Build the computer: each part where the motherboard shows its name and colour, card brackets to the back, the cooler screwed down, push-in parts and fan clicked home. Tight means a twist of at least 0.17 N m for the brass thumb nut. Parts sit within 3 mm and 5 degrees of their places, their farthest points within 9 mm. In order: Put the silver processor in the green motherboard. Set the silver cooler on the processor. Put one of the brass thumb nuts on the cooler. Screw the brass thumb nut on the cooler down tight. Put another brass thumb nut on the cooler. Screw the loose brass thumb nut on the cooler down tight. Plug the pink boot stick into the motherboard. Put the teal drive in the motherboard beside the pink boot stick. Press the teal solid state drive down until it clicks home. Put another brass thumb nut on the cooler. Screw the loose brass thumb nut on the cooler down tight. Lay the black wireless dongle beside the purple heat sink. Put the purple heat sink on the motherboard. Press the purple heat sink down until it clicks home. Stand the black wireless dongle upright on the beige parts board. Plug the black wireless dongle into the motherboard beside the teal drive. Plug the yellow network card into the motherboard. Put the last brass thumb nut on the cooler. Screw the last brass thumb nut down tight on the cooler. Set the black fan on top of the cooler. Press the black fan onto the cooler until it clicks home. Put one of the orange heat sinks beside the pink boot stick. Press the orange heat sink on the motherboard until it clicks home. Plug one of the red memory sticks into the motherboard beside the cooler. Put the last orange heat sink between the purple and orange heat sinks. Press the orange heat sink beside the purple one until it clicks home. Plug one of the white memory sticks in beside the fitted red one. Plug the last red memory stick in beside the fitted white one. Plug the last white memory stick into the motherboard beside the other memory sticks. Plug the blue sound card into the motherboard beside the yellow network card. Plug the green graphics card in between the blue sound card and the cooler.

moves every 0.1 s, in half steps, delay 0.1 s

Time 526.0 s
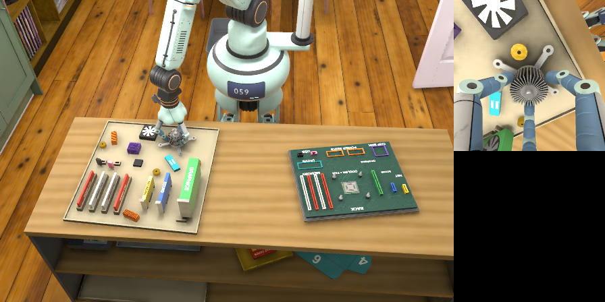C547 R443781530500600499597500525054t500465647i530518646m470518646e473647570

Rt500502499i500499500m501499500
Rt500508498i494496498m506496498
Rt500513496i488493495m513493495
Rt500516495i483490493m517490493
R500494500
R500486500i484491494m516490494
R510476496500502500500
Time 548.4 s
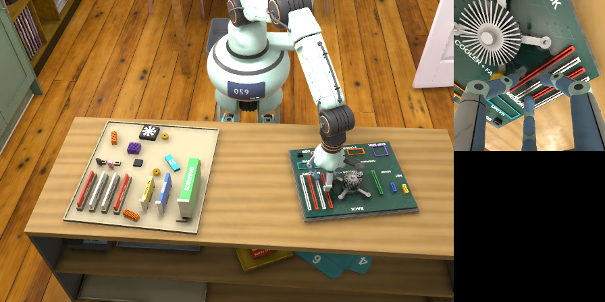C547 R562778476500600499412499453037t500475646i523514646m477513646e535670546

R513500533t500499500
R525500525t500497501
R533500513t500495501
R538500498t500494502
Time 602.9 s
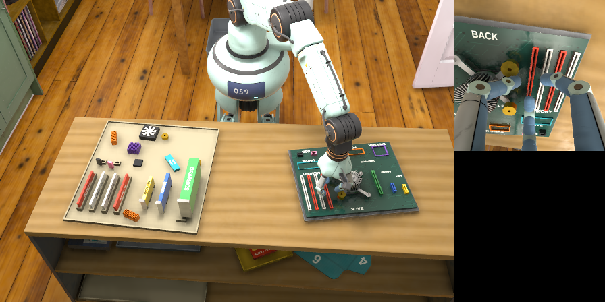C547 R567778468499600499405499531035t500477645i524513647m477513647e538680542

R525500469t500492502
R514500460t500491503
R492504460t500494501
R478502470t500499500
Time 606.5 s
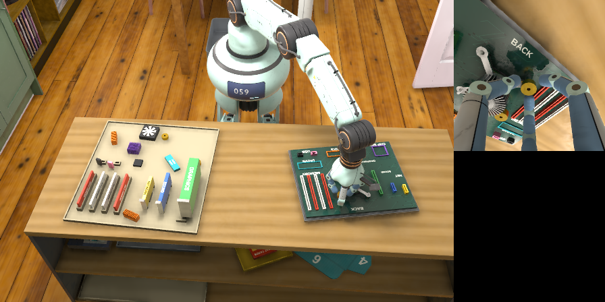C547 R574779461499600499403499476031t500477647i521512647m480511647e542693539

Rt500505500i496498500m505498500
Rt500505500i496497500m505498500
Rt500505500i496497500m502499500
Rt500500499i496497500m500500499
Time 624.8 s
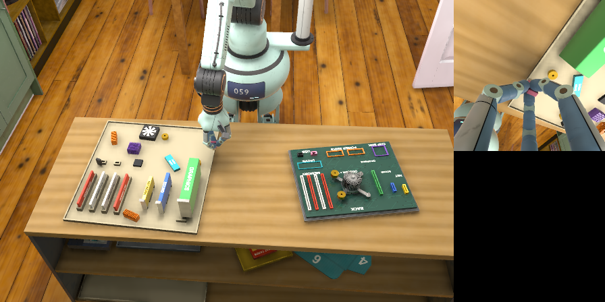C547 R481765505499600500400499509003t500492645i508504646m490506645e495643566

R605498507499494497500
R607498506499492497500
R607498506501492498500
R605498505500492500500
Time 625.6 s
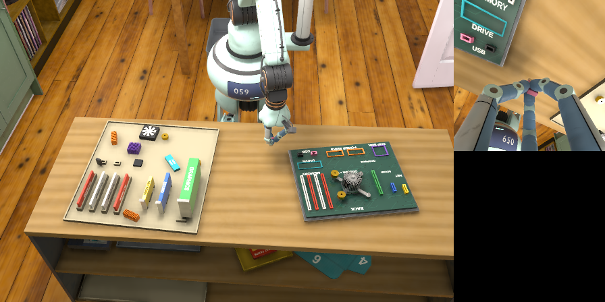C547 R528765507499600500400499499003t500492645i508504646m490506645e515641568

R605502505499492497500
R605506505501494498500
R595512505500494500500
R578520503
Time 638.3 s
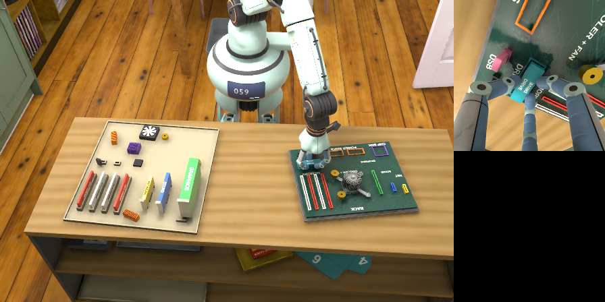C547 R555782495500600500509500400026t500477647i517511646m483511646e532659553

hold
hold
Rt500503499m502498499
Rt500501500i499499500m501499500
Rt500499500i501501500m499501500
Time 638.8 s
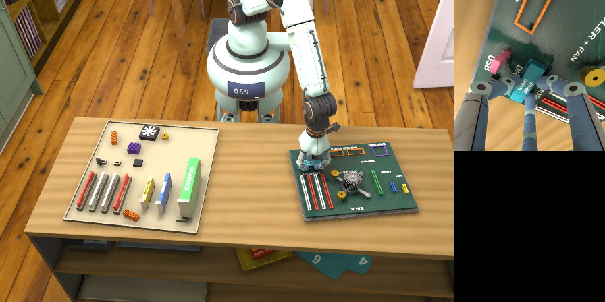C547 R555782495500600500509500400026t500476647i517511646m483511646e532659553

Rt500497500i503502500m497502500
Rt500497500i504502500m496502500
Rt500497500
Rt500499500
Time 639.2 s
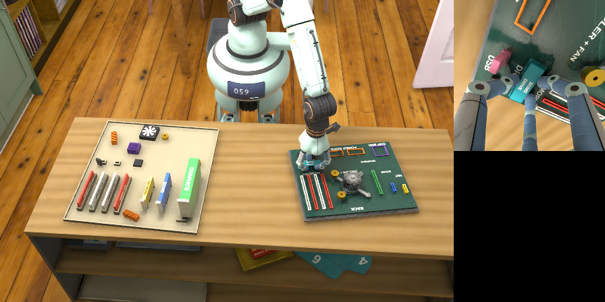C547 R555783495500600500509500400031t500474647i518512646m482512646e532659553

hold
Ri502501501m498501501
R500498500i503501501m497501501
R500494500
R500490500i502500500m498500500
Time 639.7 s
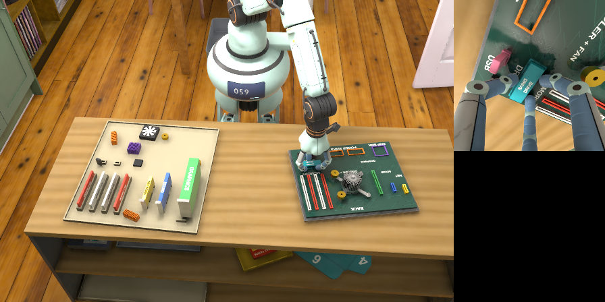C547 R555782495500600500509500400036t500472647i522514646m478514647e532659553

R500486500
R500484500
R500484500
hold
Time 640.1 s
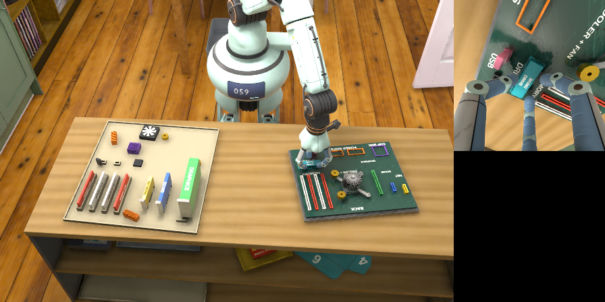C547 R555779495500600500509500400038t500473647i523514646m477514646e532658554

R500498500
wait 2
R499502502t500513500i490494500m510494500
hold
R500506504497500501500t500512499i490494500m510494500
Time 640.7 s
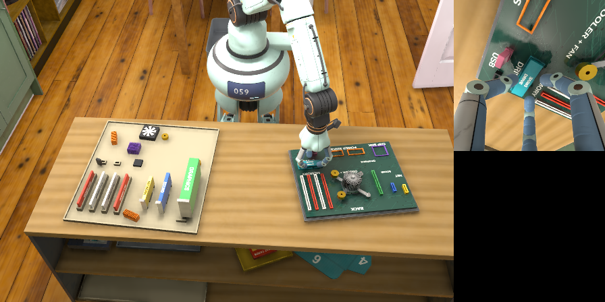C547 R555779495500600500509500400035t500475647i522513646m478513647e532657554

R500508504i495497500m505497500
R500506504t500504498i496498498m504498498
R499506502t500511495i487492492m513492492
R500510500t500504498i494496497m506496497
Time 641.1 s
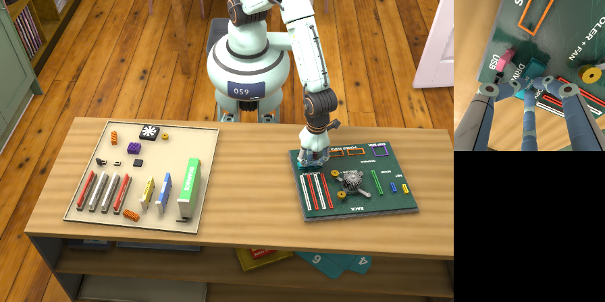C547 R555780496499600499509499400012t500487646i513507646m487507647e532657554

R500516500t500508496i488493493m513493493
R500522500t500507496i489494493m511493493
R500532500t500512493i483491488m517490488
R500538500t500508496i487493492m513492492
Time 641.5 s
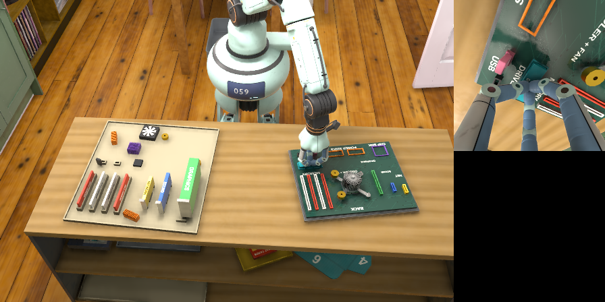C547 R555782496499600499509499400000t500493642i506503643m494504643e532658554

R501544498500500500500t500511495i484491489m516490489
R499546497t500514492i480489485m520488485
R499544497t500517491i477487482m523487482
R499534497t500518490i476486480m524486480
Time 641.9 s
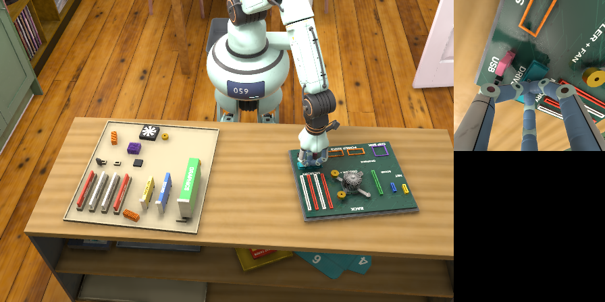C547 R555782496500600498509498400000t500494641i505503642m495503642e532658553

R500522496t500519488i474485478m526485478
R500510496
R500500496t500518489i475486479m525485479
Rt500518489i476486480m524486480
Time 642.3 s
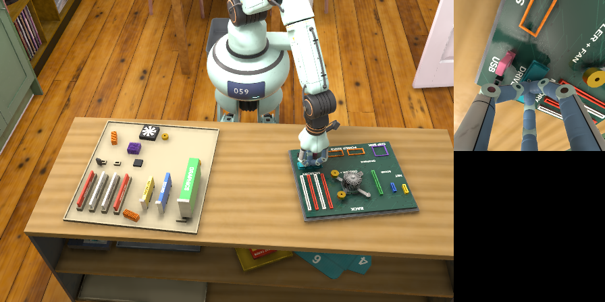C547 R555782496500600499509499400000t500494641i505503642m495503642e532658554

R501500498t500517490i478488482m522487482
Rt500514491i480489484m520489484
Rt500512493i482490487m518490487
Rt500496503i501501502m499501502
Rt500502499i494497497m507496497
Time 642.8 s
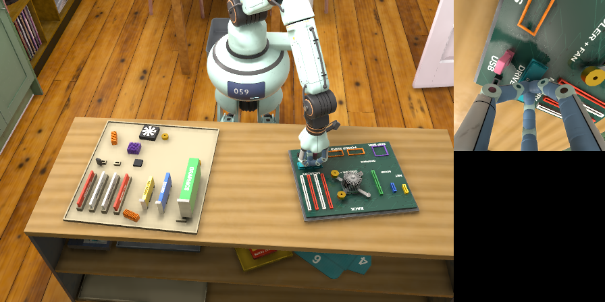C547 R555782496500600499509499400000t500493643i506503643m495503643e532658554

Rt500494504i505503504m494503504
R501506503m495503503
hold
Rt500495502i504503502m495503502
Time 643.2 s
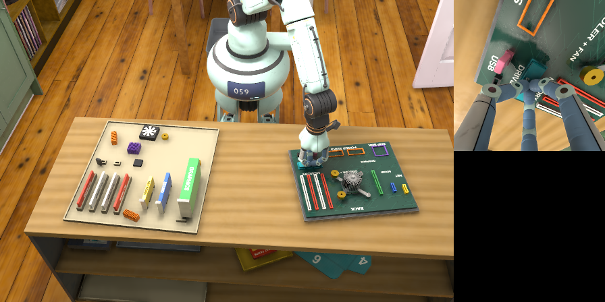C547 R555781496500600499509499400001t500491645i507504645m493504645e532658554

Rt500494503i505503502m495503502
Rt500493503i506503502m494503502
R500500500i507504503m494503503
Rt500492504m494503503
Rt500493503i505503502
R500504500m497502502
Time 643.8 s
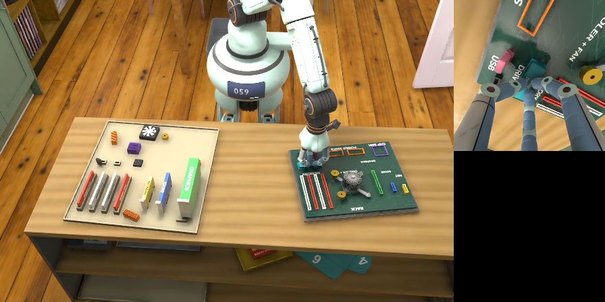C547 R555781496500600499509499400010t500487647i512507646m488506647e532657554

Rt500501499
Rt500493498i513507501m487508501
R500500500t500491498i517509501m483510500
R500496500t500491499i517510500m481511500
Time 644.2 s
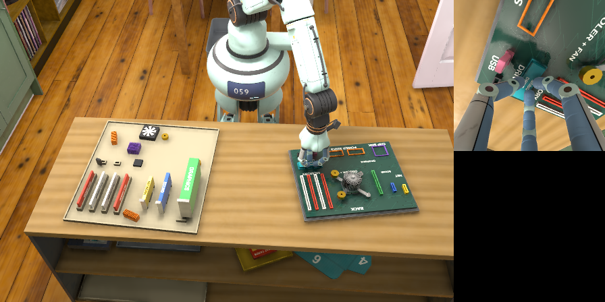C547 R555781496500600499509499400016t500483647i514508647m487507647e532657554

R500490500i513507500m489507500
R492480503i501501500m501500500
R477472508i495497500m506497500
R455472515i493496500m506496500
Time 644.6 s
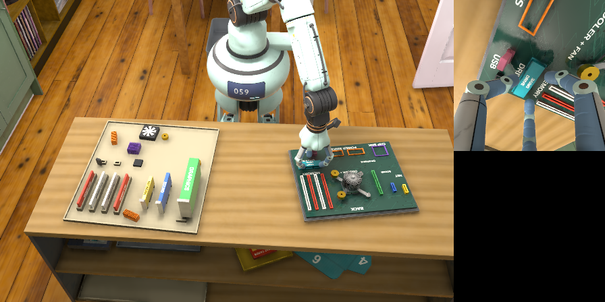C547 R555778496500600499509499400047t500474646i530517647m471517647e531656555

R431478522500498500500i494497499
R409486529500496500500
R399494531500496500500
R396498534
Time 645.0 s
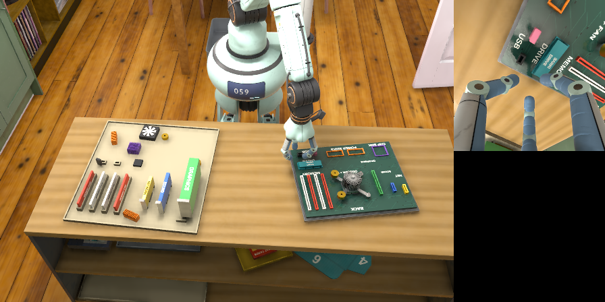C547 R541773501500600498510498401037t500474646i523513646m477513647e524649560

R396500534502496501500
R399500533
R397500532500496500500
R395500532499496502500
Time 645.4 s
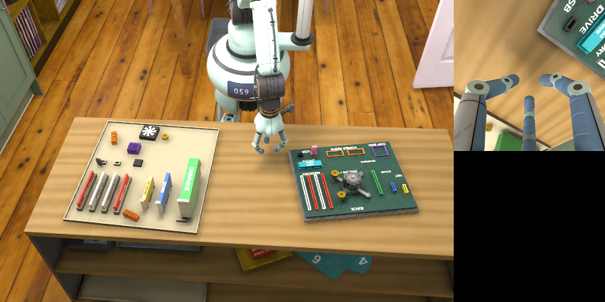C547 R518773508500600499513499401036t500474646i523513646m477513647e512644564

R397502532501496503500
R399502533
R399500533500498500500
R397500532500496500500
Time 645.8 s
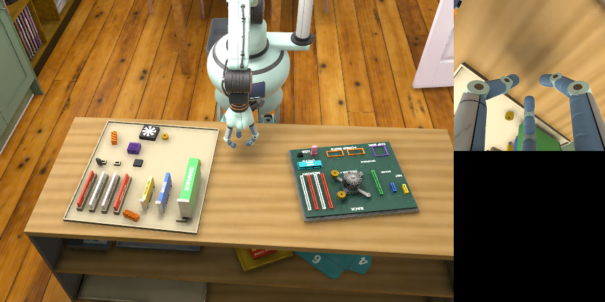C547 R495773515500600499516499401036t500474646i523513646m477513647e502641567

R394500533
R396502534501496503500
R399502533
R397502532501496503500
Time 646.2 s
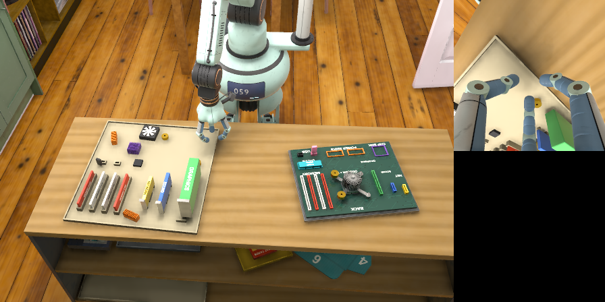C547 R473773523500600498519498402036t500474646i523513646m477513647e491640571

R395500532
R397502532500496500500
R399506531
R405514529501498503500
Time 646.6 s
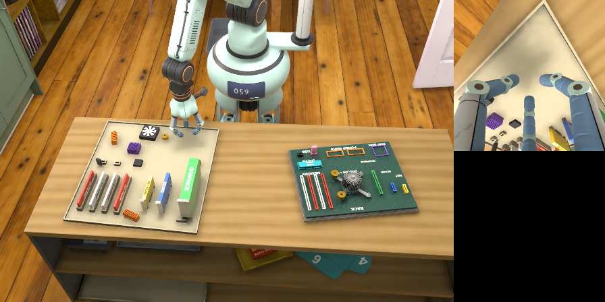C547 R450774530500600499521499402036t500474646i523513646m477513647e479641574

R422520523501498503500
R444524517
R470524510
R488518504
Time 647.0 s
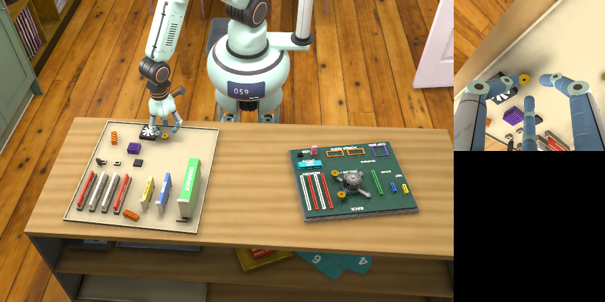C547 R433778536500600499523499403036t500474646i523513646m477513647e469646574

hold
R500502500
hold
hold
R501506498
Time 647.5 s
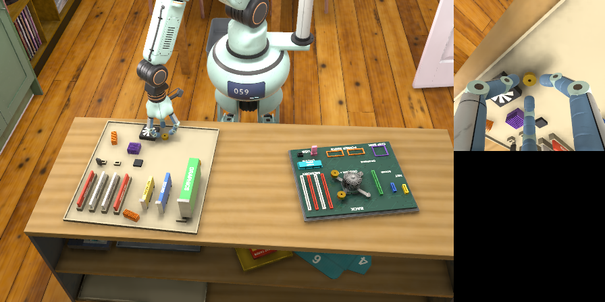C547 R431780536499600499523499403036t500474646i523513646m477513647e468647573

R501514498500498500500
R501522498
R500528500
R500524500
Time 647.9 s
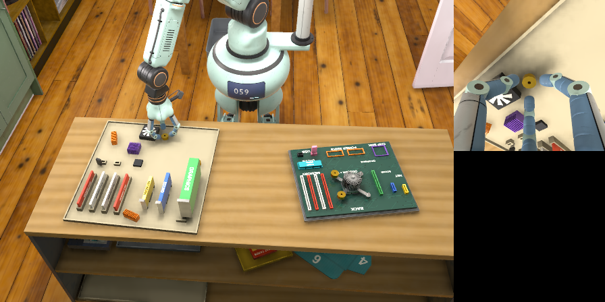C547 R431783536499600499523499403036t500474646i523513646m477513647e467649572

R500518500
hold
hold
hold
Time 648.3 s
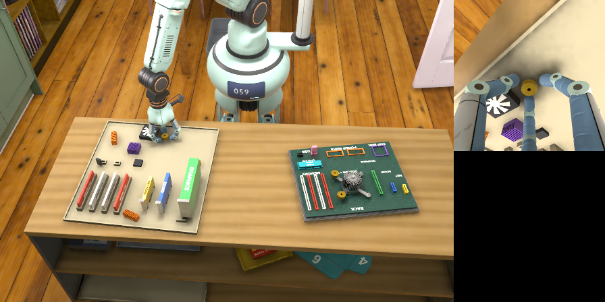C547 R431787536499600499523499403036t500474646i523513646m477513647e465651570

hold
hold
R499500497
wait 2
R500498500
hold
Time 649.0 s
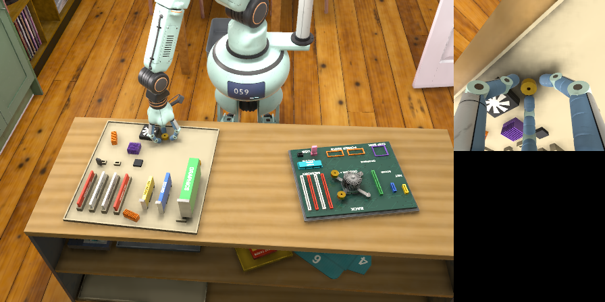C547 R431787536499600499523499403036t500474646i523513646m477513647e465651570

Rt500505500i496498500m505497499
hold
Rt500505500m505497500
Rt500505500i496498500m504498500
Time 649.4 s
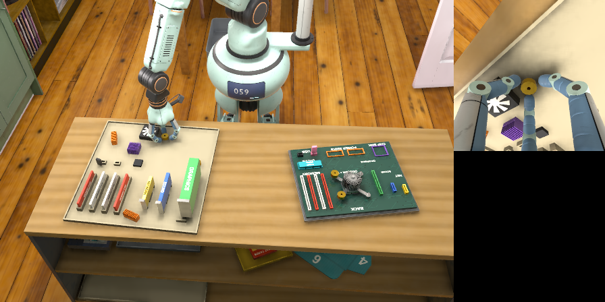C547 R431786536499600499523499403030t500477647i520512646m480511646e465651570

Rt500505500i496498500m504498500
Rt500505500i496498500m504498500
Rt500499500i496497500m504497500
Rt500502499i499499499m502499499
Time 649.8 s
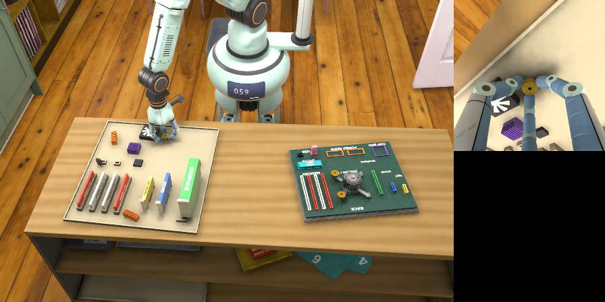C547 R431786536499600499523499403022t500482647i517510647m484510647e465651570

Rt500505497i495497497m506497496
Rt500510496i491495495m509495495
Rt500510496i489494495m511494495
R500490500t500507497i491495496m508495496
